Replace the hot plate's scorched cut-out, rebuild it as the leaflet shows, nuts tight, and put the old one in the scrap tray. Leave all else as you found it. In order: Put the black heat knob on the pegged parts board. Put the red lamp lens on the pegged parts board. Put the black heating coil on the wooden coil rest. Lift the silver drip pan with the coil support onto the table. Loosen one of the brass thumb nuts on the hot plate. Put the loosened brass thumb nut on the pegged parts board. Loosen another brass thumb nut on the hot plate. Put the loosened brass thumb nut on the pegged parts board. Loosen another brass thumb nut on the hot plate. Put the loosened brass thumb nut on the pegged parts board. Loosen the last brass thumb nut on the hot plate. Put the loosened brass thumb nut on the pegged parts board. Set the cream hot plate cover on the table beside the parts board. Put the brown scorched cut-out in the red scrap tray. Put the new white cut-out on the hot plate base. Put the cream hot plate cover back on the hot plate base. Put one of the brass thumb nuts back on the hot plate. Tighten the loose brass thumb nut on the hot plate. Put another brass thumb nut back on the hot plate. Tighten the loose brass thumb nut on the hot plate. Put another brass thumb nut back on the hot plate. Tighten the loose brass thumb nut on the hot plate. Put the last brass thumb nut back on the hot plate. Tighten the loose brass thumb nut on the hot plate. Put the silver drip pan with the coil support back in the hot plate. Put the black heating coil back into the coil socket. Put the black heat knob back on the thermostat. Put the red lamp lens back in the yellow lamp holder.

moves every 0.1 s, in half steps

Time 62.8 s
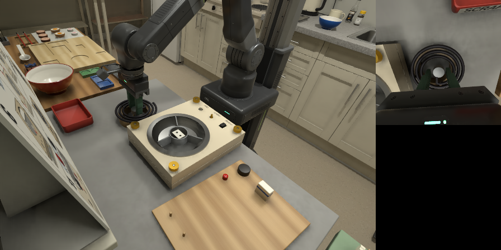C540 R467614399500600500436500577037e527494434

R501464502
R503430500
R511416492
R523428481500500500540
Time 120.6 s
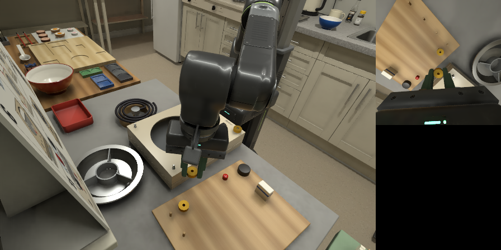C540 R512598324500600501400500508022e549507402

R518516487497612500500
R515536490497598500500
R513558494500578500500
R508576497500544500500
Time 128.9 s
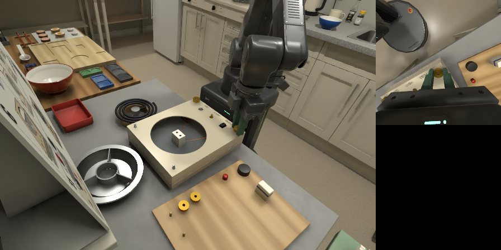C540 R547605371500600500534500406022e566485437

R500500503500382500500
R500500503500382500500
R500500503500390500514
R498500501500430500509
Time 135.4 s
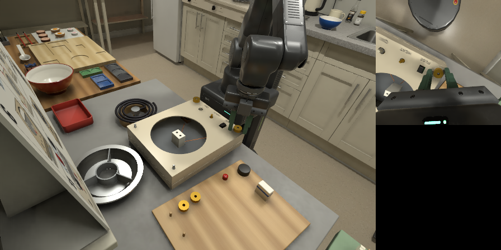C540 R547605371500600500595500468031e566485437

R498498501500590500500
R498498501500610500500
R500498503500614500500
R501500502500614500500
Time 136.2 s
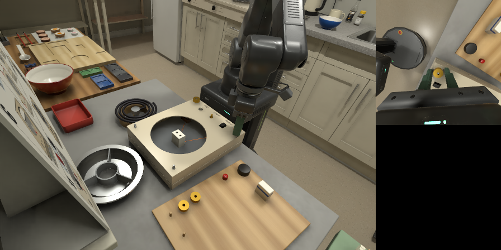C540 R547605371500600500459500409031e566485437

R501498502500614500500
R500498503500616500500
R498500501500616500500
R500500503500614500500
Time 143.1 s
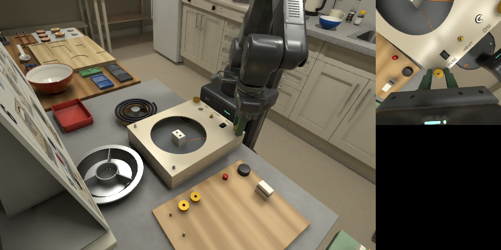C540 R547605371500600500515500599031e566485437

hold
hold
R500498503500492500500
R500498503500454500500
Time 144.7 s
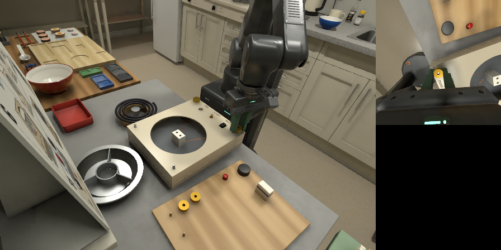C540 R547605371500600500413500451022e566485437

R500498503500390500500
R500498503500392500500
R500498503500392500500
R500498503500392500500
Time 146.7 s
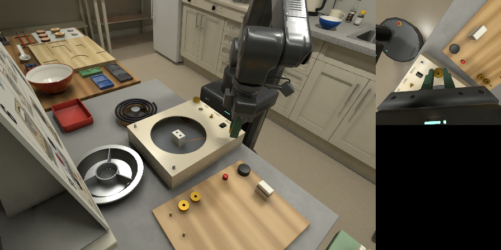C540 R540598358500600500478500403022e564487431

R471498449498606501500
R471500449498606501500
R471500452500608500500
R470498450499608498500
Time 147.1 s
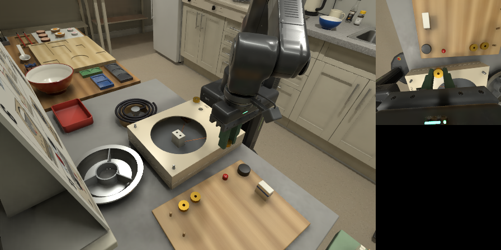C540 R534598348500600500420500440022e561492422

R471498449498606501500
R472498451498606501500
R472500451500606500500
R470506450499606498500
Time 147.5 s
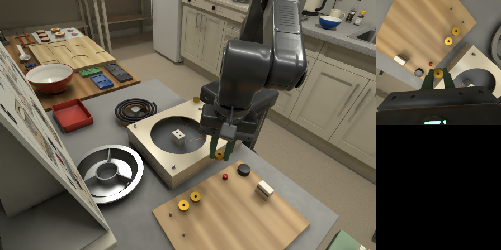C540 R527598336500600500403500525022e557497413

R472518454498602501500
R480542465498580501500
R487566478498550501500
R494578492499524498500
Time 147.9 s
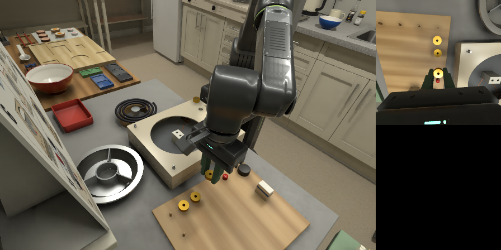C540 R523607327500600500433499574022e554505403

R498574501
R500548503
R500520503498500501514
R501502502498500501509
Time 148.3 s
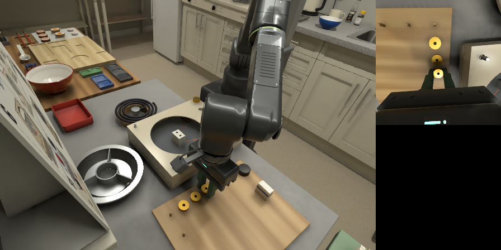C540 R522618327500600500436500577022e553509399

hold
hold
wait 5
R501498504
hold
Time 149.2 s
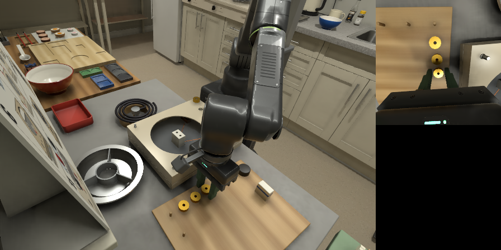C540 R522618327500600500436500577031e553509399

hold
hold
R500462503
R500426503
R501410504500502500500
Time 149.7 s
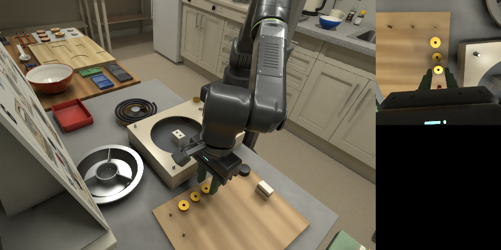C540 R522613327500600500436500577031e554506402

R500416510500506500500
R497432537500526500500
R494448568500546500500
R495472589500562500500
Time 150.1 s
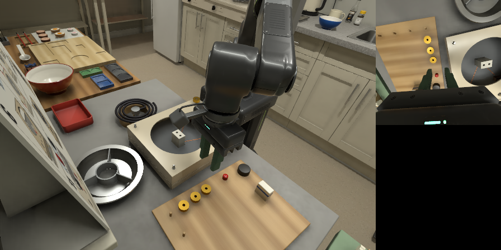C540 R522597332500600500447500584031e555498412

R495490599500570500500
R494498605502572499500
R494498605502572499500
R494498605500572500500
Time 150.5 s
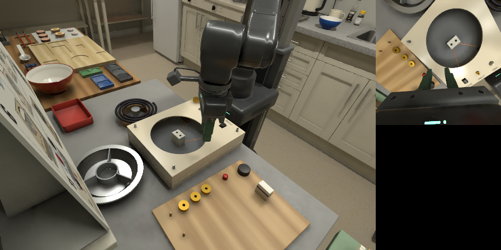C540 R521595353500600500495500600031e556489428

R492498603500572500500
R494498602500572500500
R494500602502572499500
R494500602502572499500
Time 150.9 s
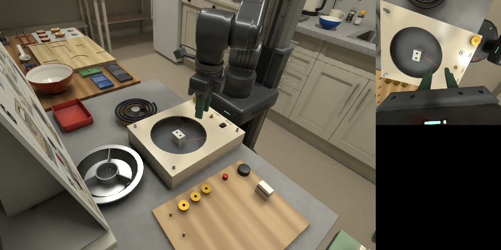C540 R519595375500600499547501588031e558483443

R492498603500572500500
R492498603501572502500
R495502599501568502500
R496518577502554499500
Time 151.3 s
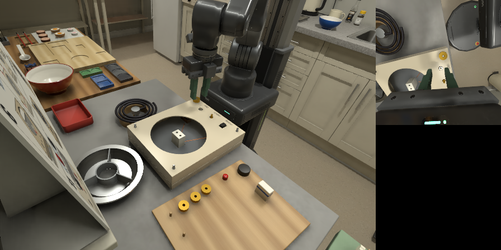C540 R518595400500600499589501546031e562480459

R497532551502538499500
R497526524
R499510508501506502500
hold
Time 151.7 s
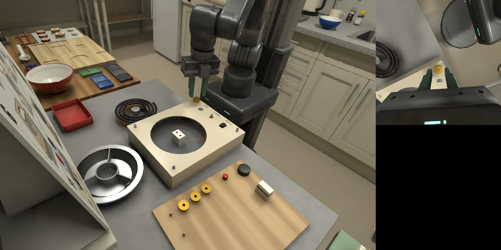C540 R517600407500600500596500529031e561480460

hold
R500500500500498500500
hold
hold
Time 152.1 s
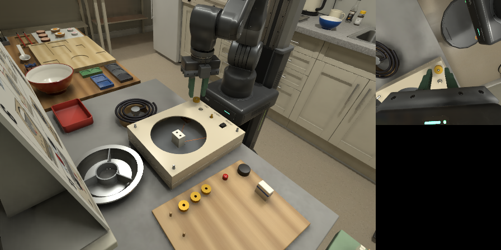C540 R517600407500600500595500530031e561480459

R501498502
hold
hold
R500500500
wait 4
R502502499
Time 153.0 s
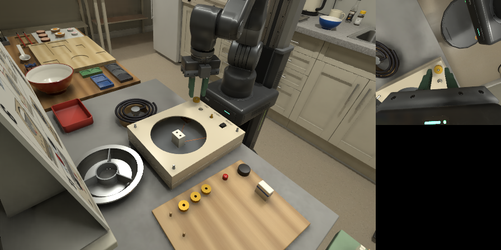C540 R517600407500600500595500530031e561480460

hold
R500500500
hold
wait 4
R501518502
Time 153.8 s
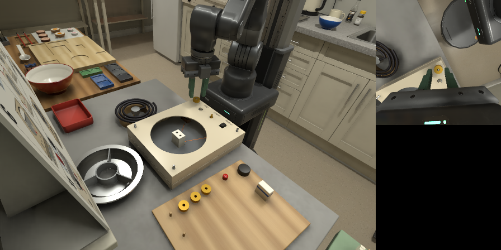C540 R517600406500600500595500530031e561480459

R500532500
R500528500
R500512500
hold
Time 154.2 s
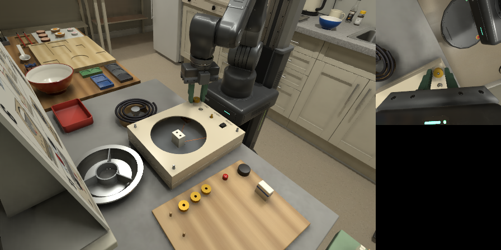C540 R517605406500600500595500530031e559480455

hold
R498500501500500500469
hold
hold
hold
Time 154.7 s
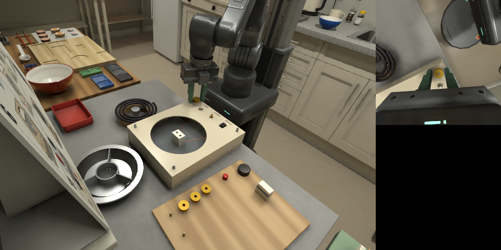C540 R517605406500600500595500530031e559480455

hold
hold
hold
hold
R500500500500452500500
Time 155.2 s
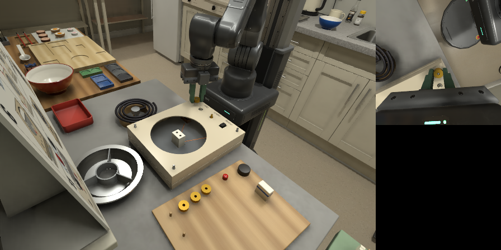C540 R517605406500600500594500533022e559480455

R500500500500402500500
R500500500500382500500
R501500502500382500500
R501500502500382500500
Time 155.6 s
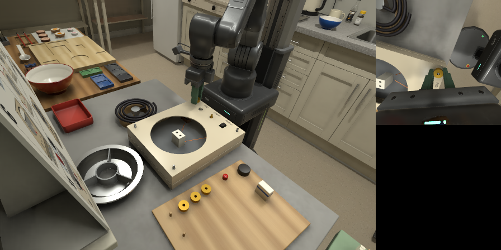C540 R517605406500600500536500593022e559480455

R501500502500380500500
R501500502500380500500
R501500502500382500500
R501500502500382500500
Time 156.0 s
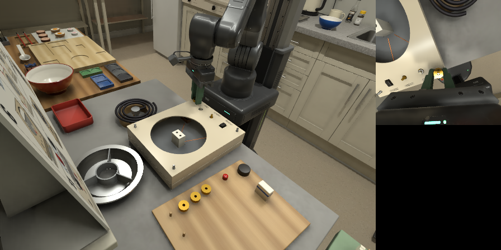C540 R517605406500600500450500587022e559480455

R501500502500380500500
R501500502500380500500
R501500502500382500500
R500500503500382500500
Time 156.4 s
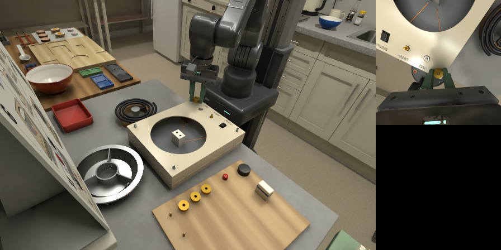C540 R517605406500600500401500516022e559480455

R500500503500382500500
R500500503500380500500
R500500503500380500500
R500500503500382500500
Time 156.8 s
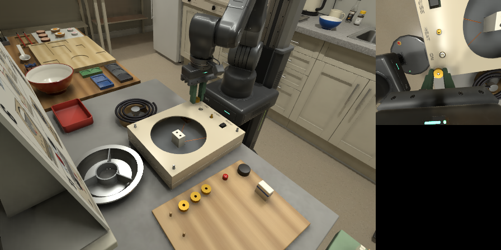C540 R517605406500600500425500434022e559480455

R500500503500382500500
R500500503500380500500
R500500503500380500500
R500500503498382501500
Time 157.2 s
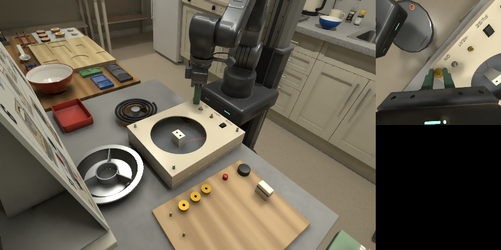C540 R517605406500600500493500400022e559480455

R498500501498382501500
R498500501500380500500
R498500501500388500514
R498500501500430500509
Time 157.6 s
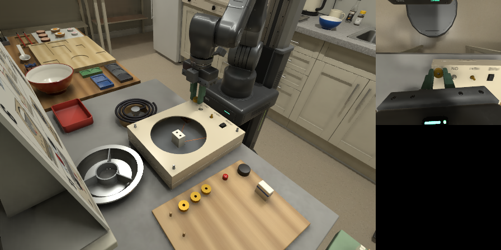C540 R517605406500600500571500430022e559480455

hold
hold
hold
hold
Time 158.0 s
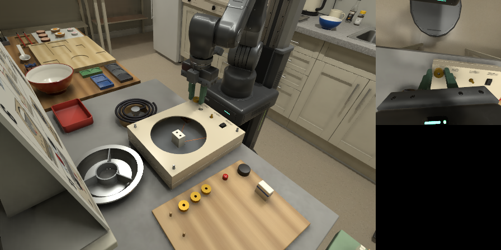C540 R517605406500600500578500438031e559480455

R501500502498508501500
R501500502500546500500
R500500500500590500500
R500500500500610500500
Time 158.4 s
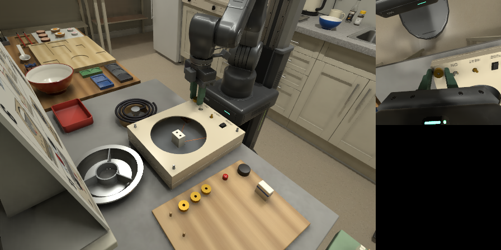C540 R517605406500600500544500410031e559480455

R501498502500614500500
R501498502500616500500
R500500500500616500500
R500500500500614500500
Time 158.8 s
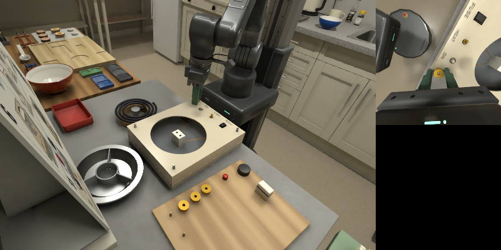C540 R517605406500600500461500408031e559480455

R500500500500614500500
R500498500500614500500
R501500502500616500500
R501500502500616500500
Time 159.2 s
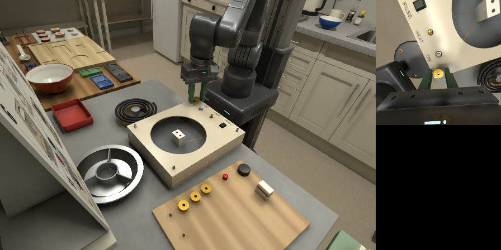C540 R517605406500600500405500470031e559480455

R500500500500614500500
R500498500500614500500
R498498501499614498500
R500500503499616498500
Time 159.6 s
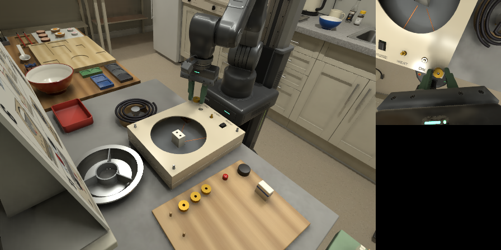C540 R517605406500600500409500542031e559480455

R501500502500616500500
R500500500500614500500
R500498500500614500500
R500498500500614500500
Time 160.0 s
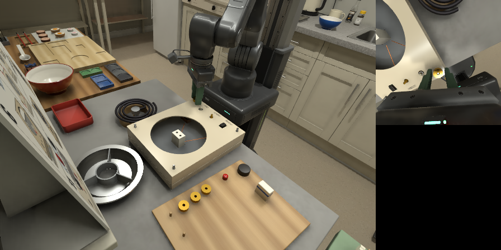C540 R517605406500600500473500596031e559480455

R501500502500614500500
R501500502500616500500
R501500502499608498469
R500500500499568498500
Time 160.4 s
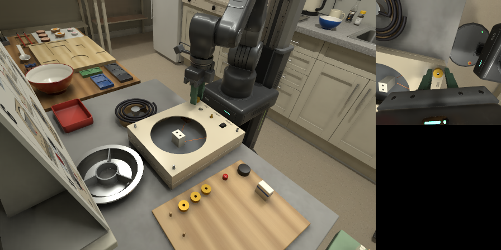C540 R517605406500600500558500581031e559480455

R500500500500524500500
hold
hold
hold
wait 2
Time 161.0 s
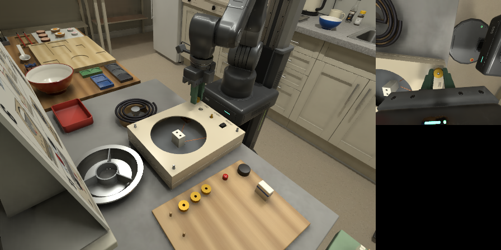C540 R517605406500600500562500579022e559480455

R500498503500452500500
R500498503500406500500
R501498502500388500500
R501498502500384500500
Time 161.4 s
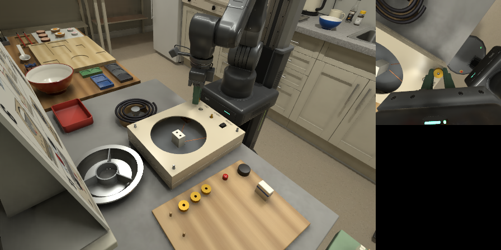C540 R517605406500600500512500599022e559480455

R501498502500384500500
R501498502500386500500
R500498503500386500500
R500498503500384500500
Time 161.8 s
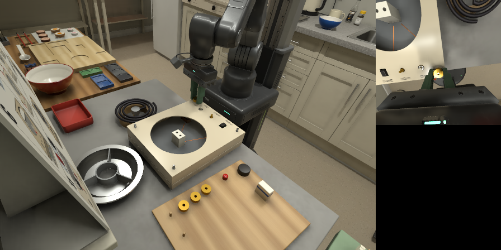C540 R517605406500600500432500574022e559480455

R500498503500384500500
R501500502500386500500
R501500502500386500500
R501500502500384500500
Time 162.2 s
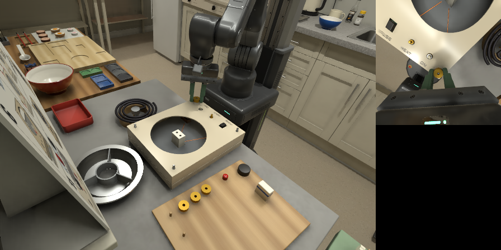C540 R517605406500600500400500497022e559480455

R500500503500384500500
R500500503500386500500
R500500503500386500500
R501500502500384500500
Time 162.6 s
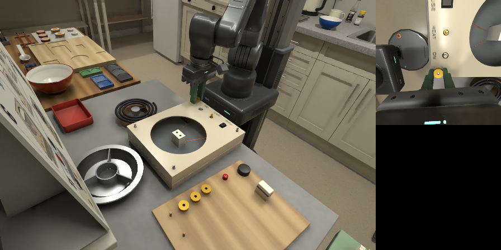C540 R517605406500600500437500423022e559480455

R501500502500384500500
R501500502500386500500
R500500503500386500500
R500500503500384500500
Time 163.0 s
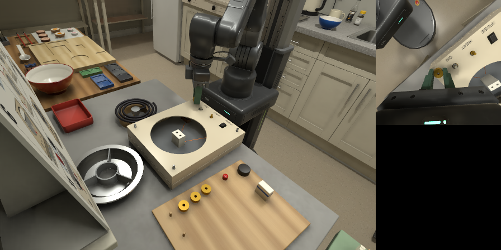C540 R517605406500600500517500401022e559480455

R500500503500384500500
R501500502500394500515
R501500502500434500509
R501500502500476500500
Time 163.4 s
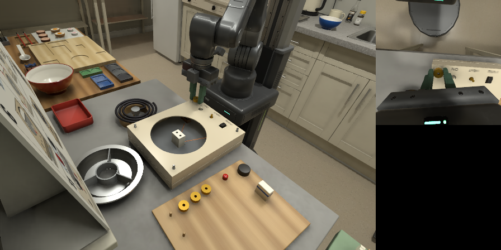C540 R517605406500600500577500437035e559480455

hold
hold
hold
R498500501499508498500
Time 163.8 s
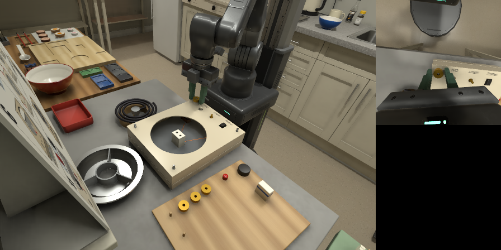C540 R517605406500600500578500438031e559480455

R498500501499546498500
R500498500500590500500
R500498500500610500500
R501500502500614500500
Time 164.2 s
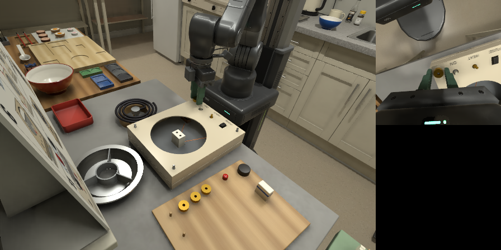C540 R517605406500600500534500406031e559480456

R501500502500616500500
R500498500500616500500
R500498500500614500500
R500500500500614500500
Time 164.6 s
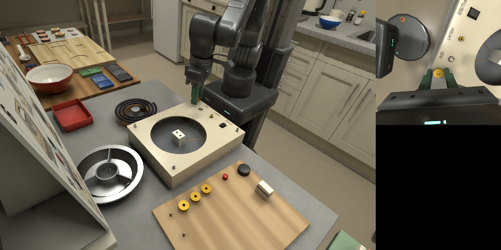C540 R517605406500600499451500413031e559480456

R501500502502614499500
R501500502502616499500
R500500500500616500500
R500500500500614500500
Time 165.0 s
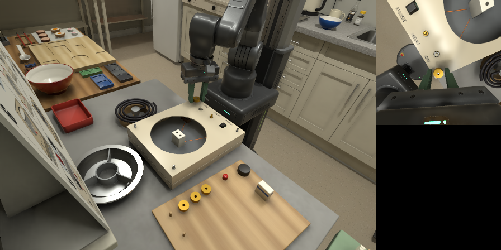C540 R517605406500600500405500470031e559480455

R501498502500614500500
R500498503500616500500
R498500501500616500500
R500500500500614500500
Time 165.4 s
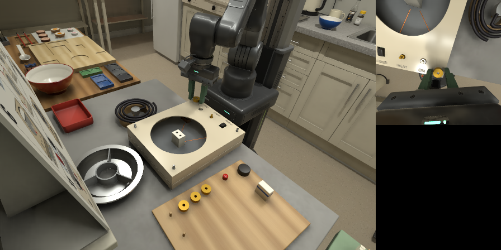C540 R517605406500600500421500561031e559480455

R500500500500614500500
R501498502500614500500
R501498502499614498500
R500500500499616498500
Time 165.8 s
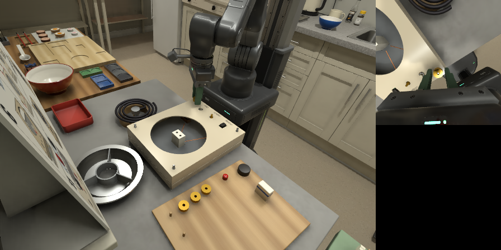C540 R517605406500600500493500600031e559480456

R500500500500616500500
R500500500500606500469
R501498502500566500500
R501500502500524500500
